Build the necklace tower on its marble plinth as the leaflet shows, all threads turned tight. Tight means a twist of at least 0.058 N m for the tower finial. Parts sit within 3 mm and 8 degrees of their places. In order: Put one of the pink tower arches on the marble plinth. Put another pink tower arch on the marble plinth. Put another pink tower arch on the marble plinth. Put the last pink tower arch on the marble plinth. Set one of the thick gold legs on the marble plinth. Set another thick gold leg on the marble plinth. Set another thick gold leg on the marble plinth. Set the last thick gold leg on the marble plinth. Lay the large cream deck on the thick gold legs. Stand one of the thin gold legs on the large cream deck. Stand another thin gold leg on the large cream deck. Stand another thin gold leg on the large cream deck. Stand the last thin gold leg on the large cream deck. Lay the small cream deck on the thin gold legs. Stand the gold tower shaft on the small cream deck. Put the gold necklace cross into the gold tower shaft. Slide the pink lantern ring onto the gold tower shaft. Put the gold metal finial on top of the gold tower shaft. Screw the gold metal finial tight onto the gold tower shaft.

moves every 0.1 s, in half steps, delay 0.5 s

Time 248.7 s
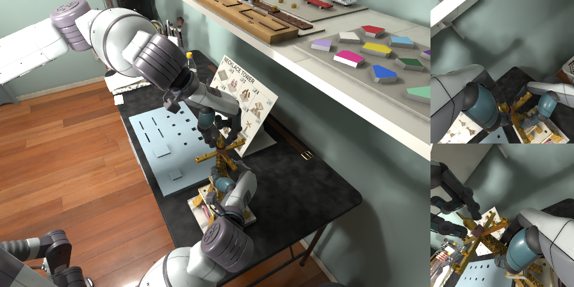C544 R501640368453531583587501549016t522538653i529574654m506576654e421695274 L501612368501600499404501472011t523464653i524420655m509444585e395566447

Li504512496
Lt497487497i505512496m500500501
Lt497486498i504513497
Lt498485498i503513497
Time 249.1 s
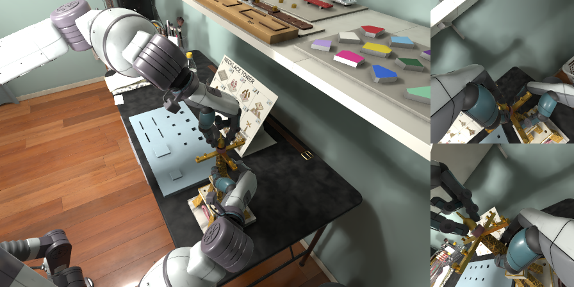C544 R501640368453531583587501549016t522538653i529574654m506576654e421695274 L501612368501600499404501472004t523460653i524426655m509444586e395566447

Lt500485498i502513497
hold
Lt498498500i503502500
Lt497501500i504499500
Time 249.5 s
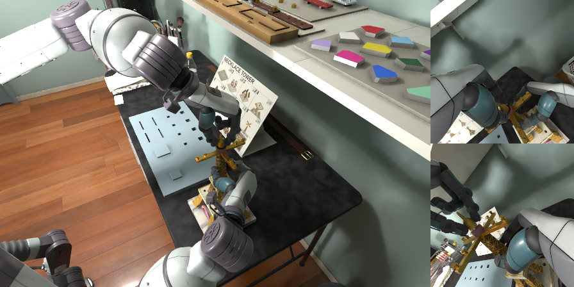C544 R501640368453531583587501549016t522538653i529574655m506576654e421695274 L501612368501600499404501472002t517458653i529427655m509444587e395566447

Lt496502500i504497500
Lt499504500i501496500
Lt505507500i495493500
Lt512508500i490493500
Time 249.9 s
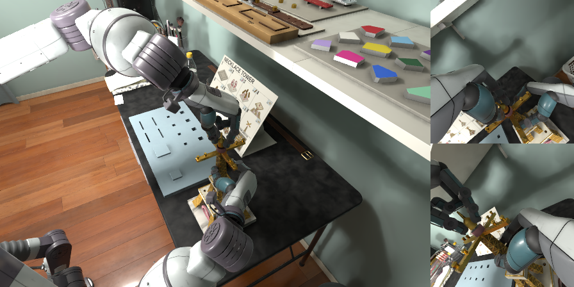C544 R501640368453531583587501549016t522539653i529575655m506576654e421695274 L501612368501600499404501472000t510453653i535431655m509444587e395566447

Lt514507500i488494500
Lt510502499i491499499
Lt505495499i496506499
Lt502488498i499512498
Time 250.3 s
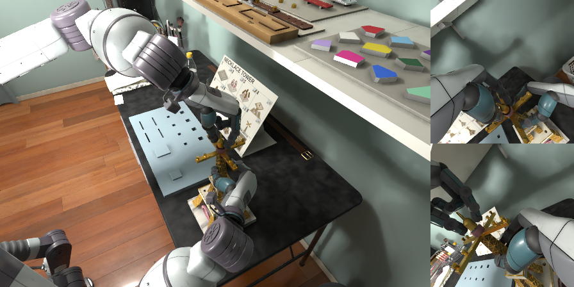C544 R501640368453531583587501549016t522538653i529574655m506576654e421695274 L501612368501600499404501472000t507456653i538428655m509444587e395566447

Lt502487498i501513498
Lt499489498i502511497
Lt498489497
Lt498488497i504511496
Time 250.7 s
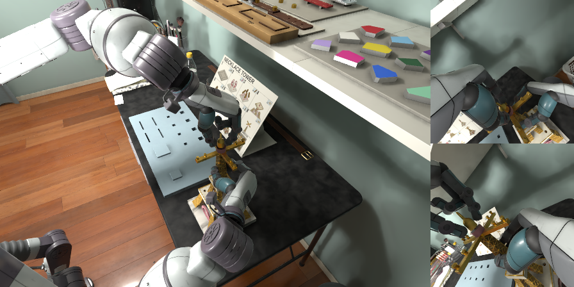C544 R501640368453531583587501549016t522538653i529574655m506576654e421695274 L501612368501600499404501472010t521463653i526422655m509444587e395566447

Lt497487497i504511496
Lt498486497i505512496
Lt498486498i504513497
Lt500486498i503513497
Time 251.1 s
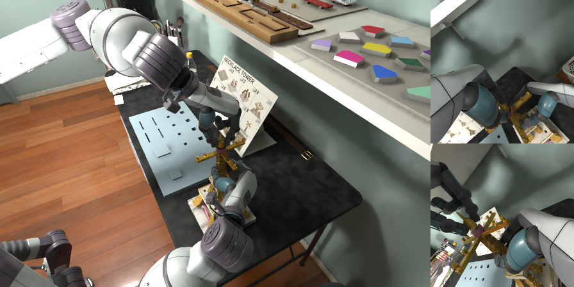C544 R501640368453531583587501549016t522538653i529574655m506576654e421695274 L501612368501600499404501472003t522459653i524426655m509444587e395566447

Lt501486498i501513497
Li499512496
Lt497499500i503500500
Lt495502500i504497500
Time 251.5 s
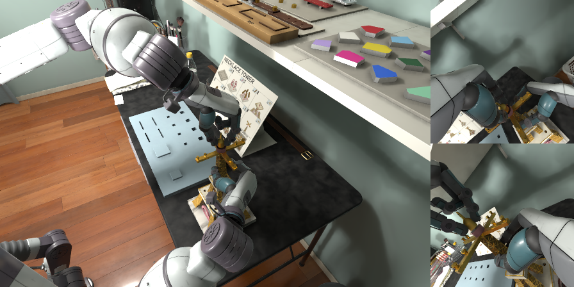C544 R501640368453531583587501549016t522538653i529574655m506576654e421695274 L501612368501600499404501472001t516458653i529427655m509444587e395566447

Lt497503500i503496500
Lt502506500i498494500
Lt510508500i492493500
Lt514508500i488493500
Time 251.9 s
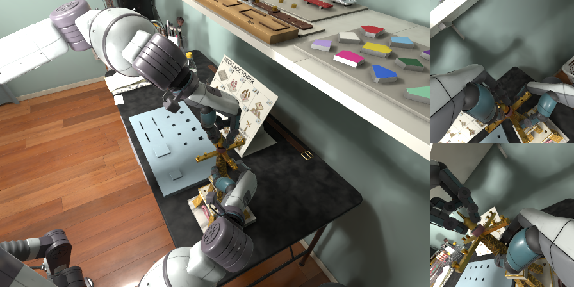C544 R501640368453531583587501549016t522539653i529575655m506576654e421695274 L501612368501600499404501472000t510453653i536432655m509444587e395566447

Lt512504500i489497500
Lt507498499i494503499
Lt503490498i498510498
Rt503525492m500490496 Lt502487497i501513497
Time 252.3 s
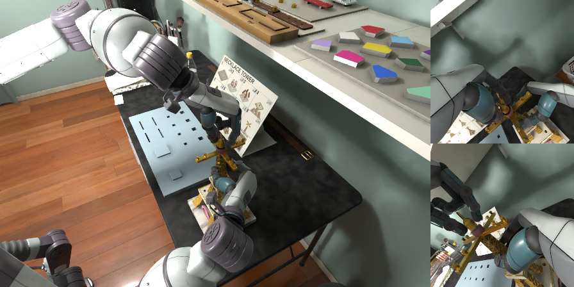C544 R501640368453531583587501549016t522538653i529574655m506576654e421695274 L501612368501600499404501472002t509458653i537426655m509444587e395566447

Lt499488497i502512497
Lt498488497
Lt498488497i503511497
Lt498487498i503512497
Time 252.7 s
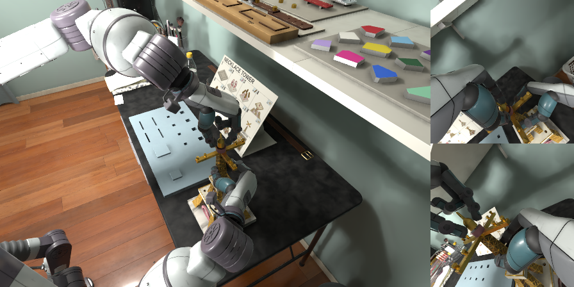C544 R501640368453531583587501549016t522538653i529574655m506576654e421695274 L501612368501600499404501472007t522461653i525424654m509444587e395566447

Li504512497
Lt499486497i504513496
Lt500486497i504513496
Lt501486498
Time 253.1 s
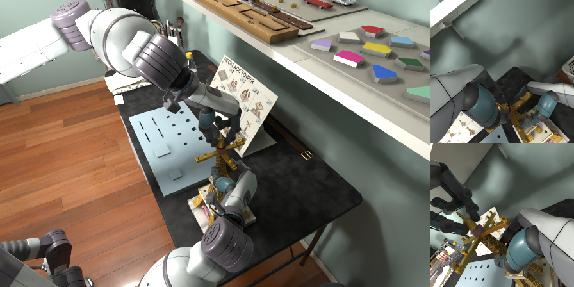C544 R501640368453531583587501549016t522538653i529574655m506576654e421695274 L501612368501600499404501472004t520459653i525426654m509444587e395566447

Lt502486498i500513496
Lt497498500i502501500
Lt496501500i504499500
Lt496503500i504498500
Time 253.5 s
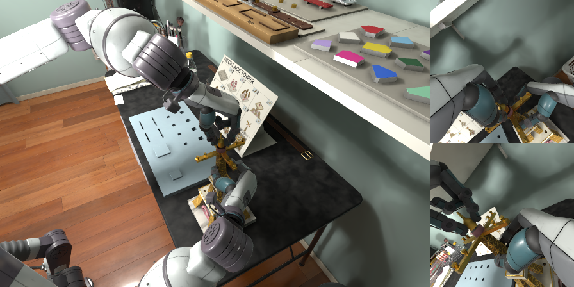C544 R501640368453531583587501549016t522538653i529574655m506576654e421695274 L501612368501600499404501472000t514456653i531428655m509444587e395566447

Lt500505500i501496500
L500502500t506507500i494493500
Lt512508500i488492500
Lt513506500i487494500
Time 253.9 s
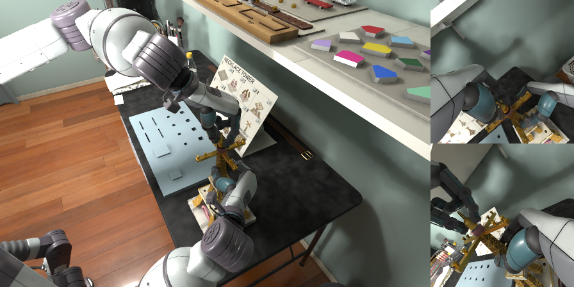C544 R501640368453531583587501549016t522538653i529574655m506576654e421695274 L501612368501600499404501472000t509453653i536431655m509444587e395566447

Lt509501500i492500500
Lt505493499i497507499
Lt503487498i501513498
Lt499488497i501513497
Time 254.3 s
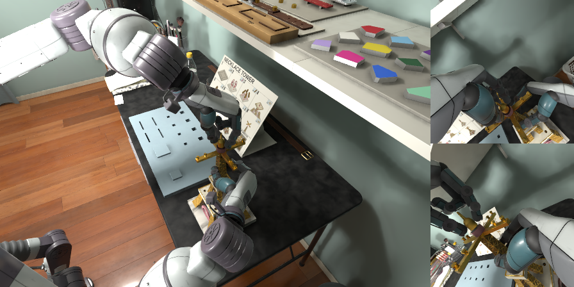C544 R501640368453531583587501549016t522538653i529574655m506576654e421695274 L501612368501600499404501472004t511459653i535425655m509444587e395566447

Li502512497
Lt498489497
Lt498488497i504512496
Lt497487497i504512496
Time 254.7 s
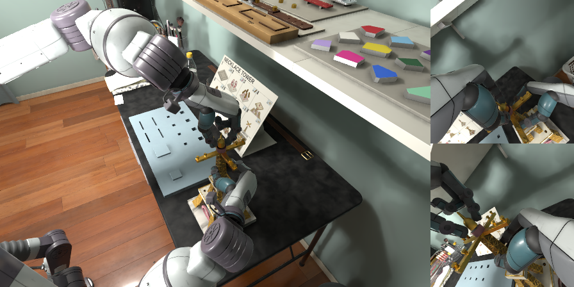C544 R501640368453531583587501549016t522538653i529574655m506576654e421695274 L501612368501600499404501472005t522460653i524425654m509444587e395566447

Lt497486497i505513496
Lt498485498i504513497
Lt500485498i503513497
Lt502486498i501513497
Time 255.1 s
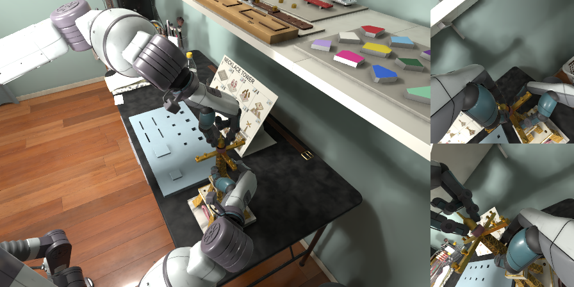C544 R501640368453531583587501549016t522538653i529574655m506576654e421695274 L501612368501600499404501472003t521459653i525426655m509444587e395566447

Lt498498500i503502500
Lt497501500i503500500
Lt496502500i504497500
Lt498503500i502496500
